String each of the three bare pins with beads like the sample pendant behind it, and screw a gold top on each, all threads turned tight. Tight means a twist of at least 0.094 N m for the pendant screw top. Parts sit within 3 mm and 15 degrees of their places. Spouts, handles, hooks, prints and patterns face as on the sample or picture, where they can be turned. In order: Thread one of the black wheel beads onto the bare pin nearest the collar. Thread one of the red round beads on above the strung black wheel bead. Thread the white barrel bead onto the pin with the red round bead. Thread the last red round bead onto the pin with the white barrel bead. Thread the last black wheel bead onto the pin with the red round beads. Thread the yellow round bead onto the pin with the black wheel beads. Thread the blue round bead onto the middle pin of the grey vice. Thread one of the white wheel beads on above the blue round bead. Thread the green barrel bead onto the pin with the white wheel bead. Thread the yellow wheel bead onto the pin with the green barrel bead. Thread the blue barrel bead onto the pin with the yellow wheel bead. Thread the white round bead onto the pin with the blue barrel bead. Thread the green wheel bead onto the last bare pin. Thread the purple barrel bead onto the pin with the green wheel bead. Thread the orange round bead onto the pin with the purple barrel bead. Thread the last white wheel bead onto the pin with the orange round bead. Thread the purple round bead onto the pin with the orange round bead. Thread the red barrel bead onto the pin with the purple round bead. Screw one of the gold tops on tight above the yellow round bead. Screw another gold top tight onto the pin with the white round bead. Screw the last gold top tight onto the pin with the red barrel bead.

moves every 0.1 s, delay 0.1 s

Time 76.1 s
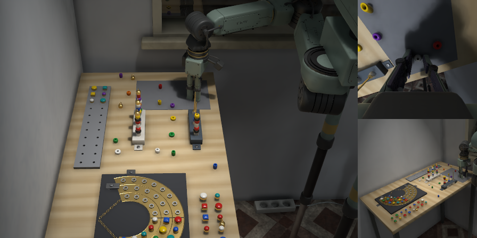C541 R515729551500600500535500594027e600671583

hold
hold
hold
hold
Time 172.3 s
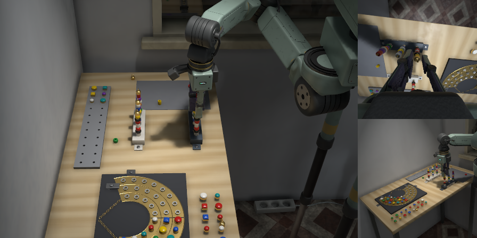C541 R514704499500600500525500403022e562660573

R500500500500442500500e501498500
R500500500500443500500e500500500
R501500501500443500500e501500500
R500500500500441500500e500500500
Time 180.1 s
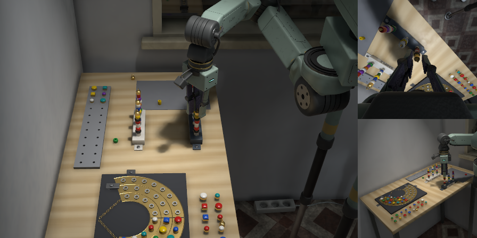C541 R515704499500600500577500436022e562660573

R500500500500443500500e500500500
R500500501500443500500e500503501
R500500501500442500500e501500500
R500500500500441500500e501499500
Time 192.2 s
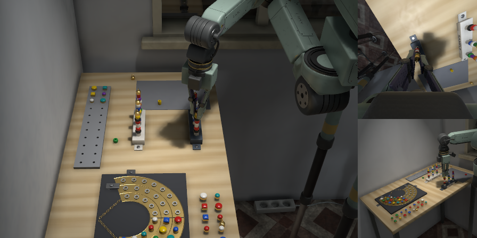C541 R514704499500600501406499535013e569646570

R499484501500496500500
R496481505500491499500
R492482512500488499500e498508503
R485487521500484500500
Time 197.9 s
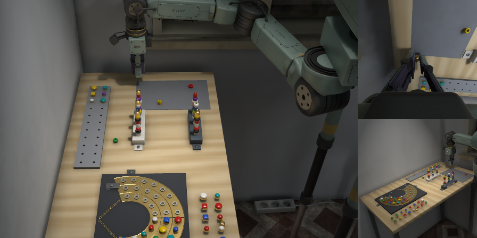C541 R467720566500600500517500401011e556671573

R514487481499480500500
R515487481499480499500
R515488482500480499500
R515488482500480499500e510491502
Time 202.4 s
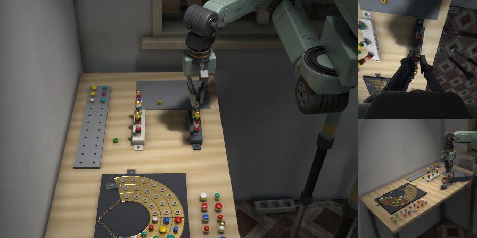C541 R514703511500600500600500505011e576653576

R500500500500558499500e501496498
R500500500500559500500e498502500
R500500500501558500500e499500500
R500500500501559500500e499498499
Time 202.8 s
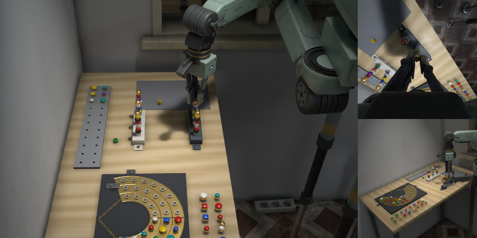C541 R514703511500600500572499430011e577651575

R500499500500559500500e500498499
R500499500500560500500e499500500
R500499500500560500500e499501500
R500499500500559499500e499501500
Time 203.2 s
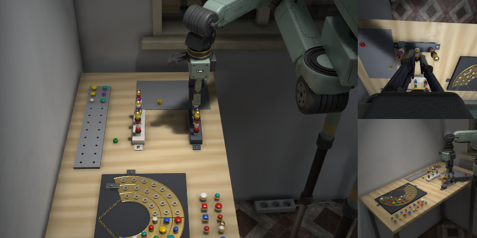C541 R514703511500600500497500400011e577650575

R500498500500558499500e501495498
R500498500500559500500e501497499
R500498500501558500500e498502501
R500498500500559500500e499499499
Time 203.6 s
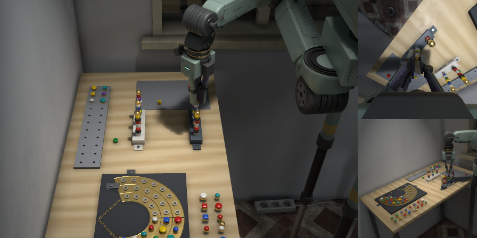C541 R514703511500600500424500435011e577650575

R500498500500559499500e500499500
R500497500500557500500e503492497
R500497500500546500500e503492497
R501497500500534500500e500500500
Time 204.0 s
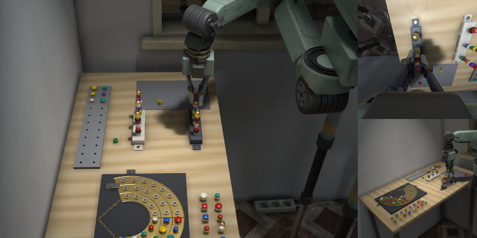C541 R514703511500600500401500513011e577649575

R500497500500520500500
hold
hold
hold
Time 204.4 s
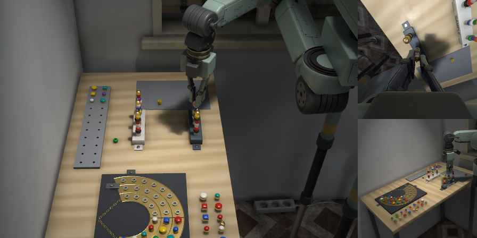C541 R514703511500600500410500543010e577649575

R500497499500498500511
R500497499500494500500
R500497499500480500500e494513504
R501500500500465500500
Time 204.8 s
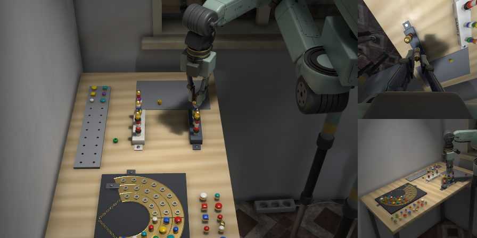C541 R514702511500600500407500538017e577649574

R501502500500452499500
R500501500500446500500e491518504
R500501500500442500500e494511502
R500501500500443500500e499501500
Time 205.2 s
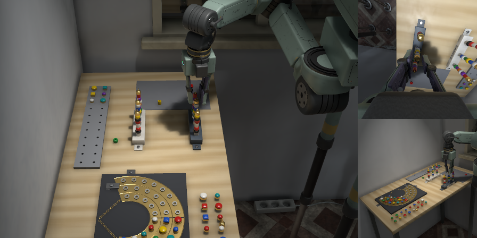C541 R514703511500600500404500471022e573658577

R501501500500442500500e499502500
R500500500500443500500e500500500
R500500500500443500500e501498500
R500500500500442500500e499501500
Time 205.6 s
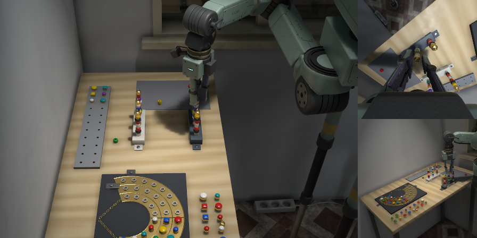C541 R514703511500600500457500410022e573659577

R501500500500442500500e501499500
R500501500499443500500e501502501
R500500501500443500500e501499500
R500500501500442500500e501499500
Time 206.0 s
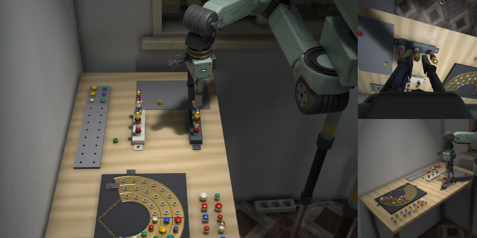C541 R514703511500600500536499407022e573659577

R501500500500441500500e500502501
R501501500499442500500e501500500
R500501500500442500500e500500500
R500500501500443500500e500500500
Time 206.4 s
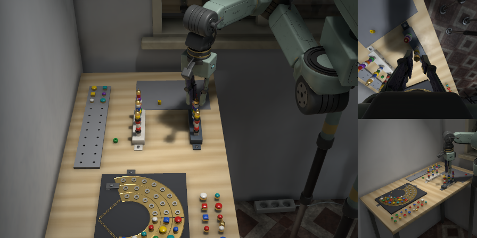C541 R514703511500600500593499463022e573659577

R500500500500442500500e500500500
R499500500499442500500e499502500
R500500500500441500500e501499500
R500500500500442500500e499501500
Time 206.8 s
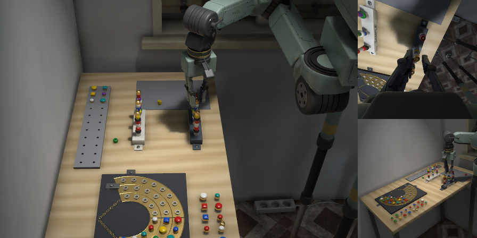C541 R514703511501600500590500544022e573659577

R500500500500443500500e500499500
R499501500499441500500e498505501
R499501501500442500500e499503501
R500501500500442500500e500500500
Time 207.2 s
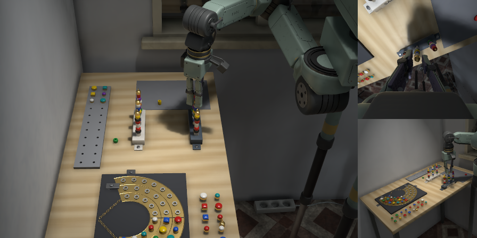C541 R514704511501600500530500595022e573660577

R500500500500441500500e499501500
R500500500500444500500
R499500500500454500500
R500501499500466500478e493515502
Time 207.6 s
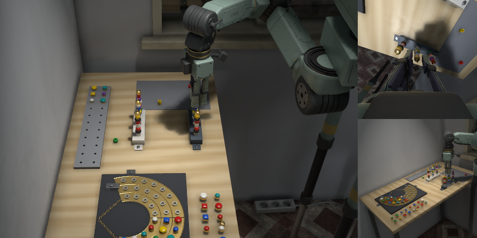C541 R514704511501600500452500588022e572662577

R500500500500483500500
R500500500500499500500
R500500500500519500500
R500500500500535500500
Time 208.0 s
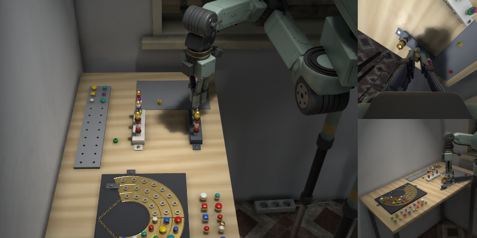C541 R514704511501600500437500578012e570666578

R500500500500548500500
R500500500500555500500e514471495
R500500500500557500500
R500500500500558500500
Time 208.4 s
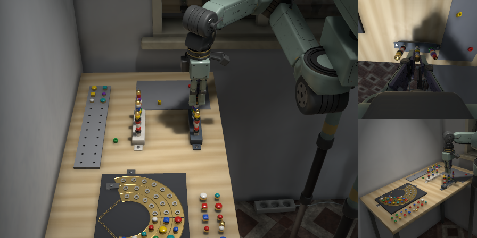C541 R514704511500600500502500600011e574658577

R500500500500557500500e506487496
R500500500501557500500e500498499
R500500500500558500500e500498499
R500500500500558500500e499499499
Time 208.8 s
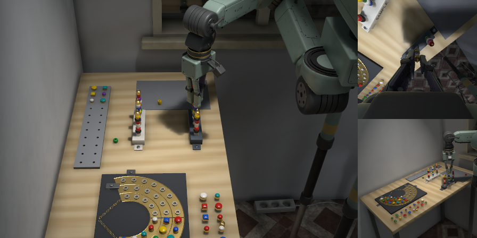C541 R514704511500600500574500567011e577651575

R500500500500558500500e501497499
R500500500500557500500e500499499
R500500500500558500500e497504500
R500500500500559500500e498501499
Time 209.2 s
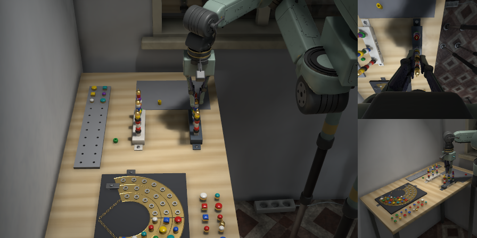C541 R514704511500600500600500492011e578650575

R500500500500559499500e499499499
R500500500500559499500e499499499
R500500500500558500500e498501499
R500500500501557500500e499502501
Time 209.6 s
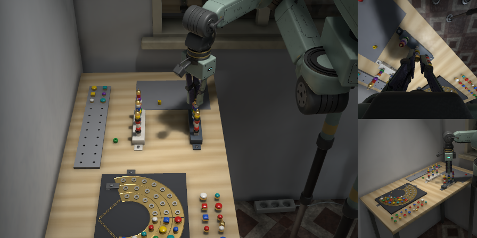C541 R514704511501600500561499421011e577651575

R500500500501557500500e498502501
R500500500500558500500e501497499
R500500500500558500500e500499500
R500500500500558500500e501497499
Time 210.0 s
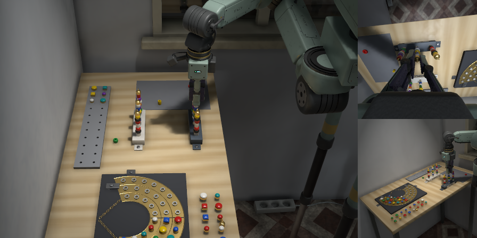C541 R514704511500600500484500401011e577651575

R500500500500558499500e500498499
R500500500500559499500e498503500
R500500500500557499500e499501500
R500500500500558500500e500500500
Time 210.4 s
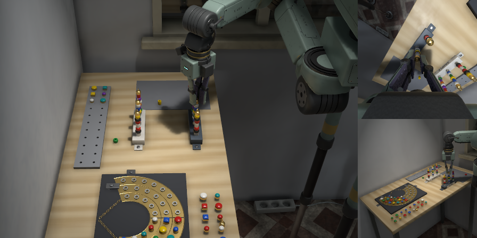C541 R514704511500600500417500444011e577651575

R500500500501559500500e504490497
R500500500500556500500e502495498
R500500500500546500500e502495498
R500500500500534500500
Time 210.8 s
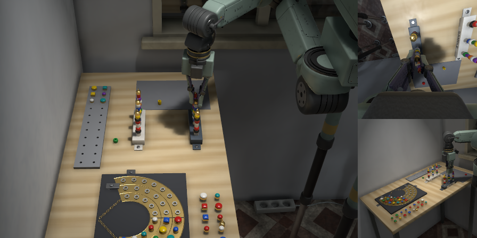C541 R514704511500600500402500521011e578649574

R500500500500519500500
hold
hold
hold
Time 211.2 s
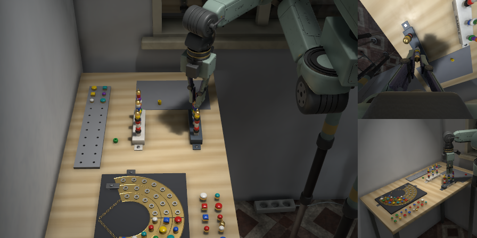C541 R514704511500600500410500543011e579646573

R500500500500498500510
R500500500500494500500
R500500500500480500500
R500500500500465500500
R500500500500452500500e487527508
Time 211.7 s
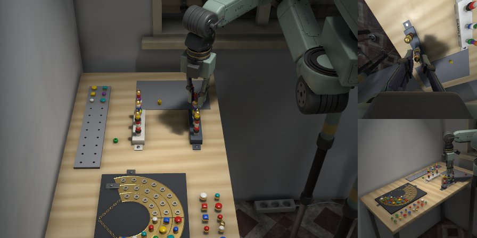C541 R514704511500600500405500532021e578648574

R500500499500445500500
R500500499500442500500
R500500500500442500500e494512502
R500500500500443500500e501499500
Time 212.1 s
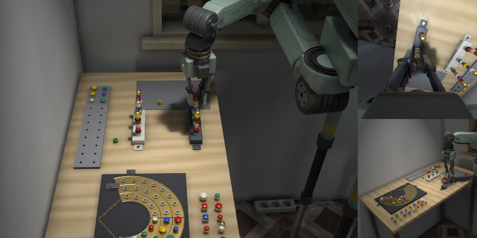C541 R514704511500600500408500460021e573659577

R501500500500443500500e501499500
R501500500500442500500e501499500
R500500500500442500500e499501500
R500500500500441500500e500499500
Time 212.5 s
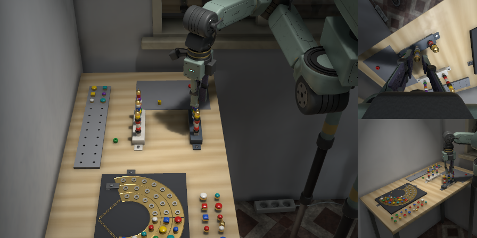C541 R514704511500600500465500406021e573659577

R500500500500443500500e501498500
R500500500500443500500e499501500
R501500500500442500500e501499500
R500500500499443500500e499505501
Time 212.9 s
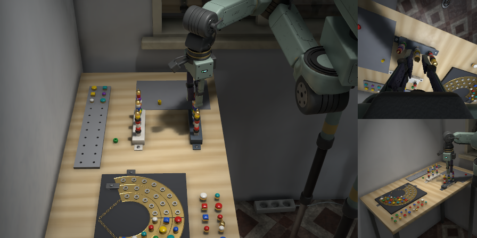C541 R514704511500600500546500411021e573659577

R500500501500442500500e501501501
R500500501500441500500e499504501
R500500500500441500500e500499500
R500500500499442500500e501499500
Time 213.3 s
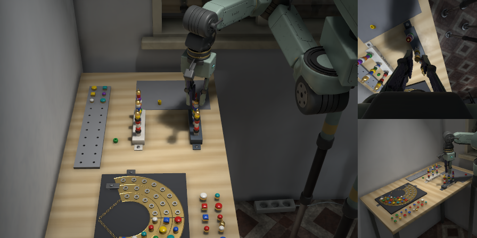C541 R514704511500600500596500473021e573660577

R500500500500443500500e499501500
R500500500500442500500e501498500
R500500500500442500500e500500500
R500500501500442500500e501499500
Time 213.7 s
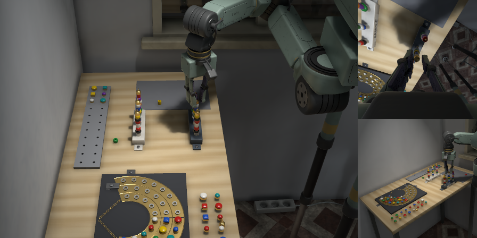C541 R514704511500600500585500553021e573660577

R500500500500441500500e501499500
R499500500500443500500e500501501
R499500500500443500500e501498500
R500500500499442500500e498505501
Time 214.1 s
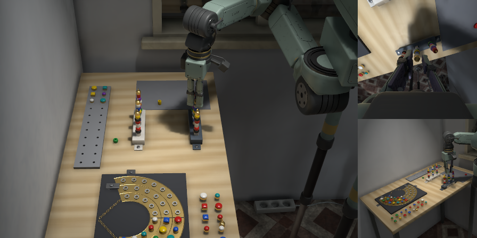C541 R514704511500600500520500598021e573660577

R500500500500444500500
R500500500500454500500
R500501500500466500478
R500500500500483500500
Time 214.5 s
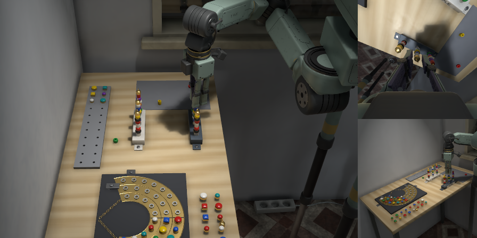C541 R514704511500600500447500585021e570665578

R500500499500498500500
R500500500500518500500e506488499
R500500500500535500500
R500500500500549500500
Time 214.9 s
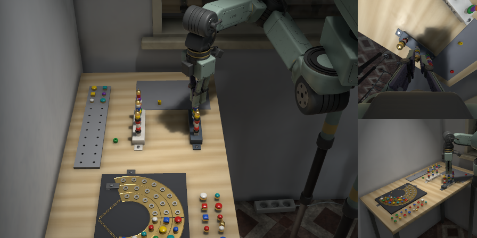C541 R514704511500600500442500581011e570666578

R500500500500554500500
R500500500500557500500e514469493
R500500500500557500500
R500500500500558500500e507483495
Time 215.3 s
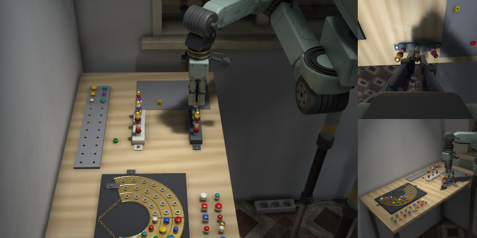C541 R514704511500600500512500599011e575655576

R500500500500558500500e502493497
R500500500500557500500e499499499
R500500500500558500500e497504500
R500500500500558500500e498501499
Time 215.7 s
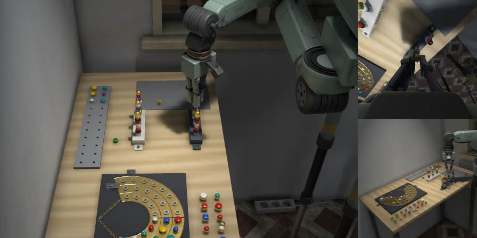C541 R514704511500600500580500559011e577650575

R500500500500558500500e500499499
R500500500500558500500e499500499
R500500500500558499500e500497499
R500500500500558499500e499499499
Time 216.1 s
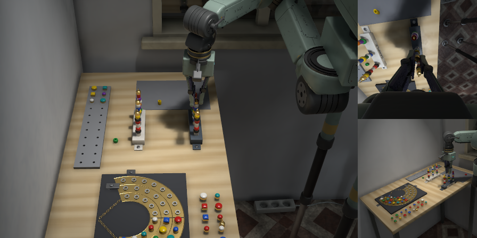C541 R514704511500600500598500482011e577651575

R500500500500557500500e498503500
R500499500501559500500e499501500
R500499500501557500500e499500500
R500499500501559500500e500497499
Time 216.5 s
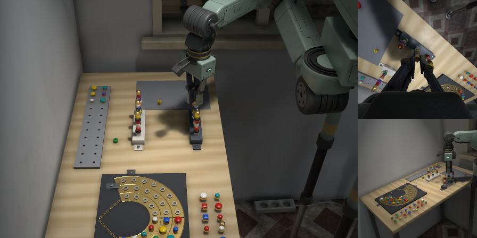C541 R514704511500600499554499416010e577651575

R500499500500557500500e500498499
R500499500500558500500e498503501
R500499500500557500500e499501500
R500499500500558500500e500499499
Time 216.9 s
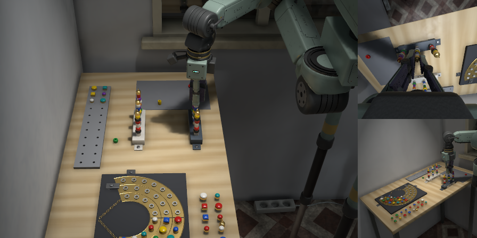C541 R514704511500600500474500404010e577651575

R500499500500558499500e500499499
R500499500500558499500e501496499
R500499500500558499500e500499500
R500499500501557500500e503492498
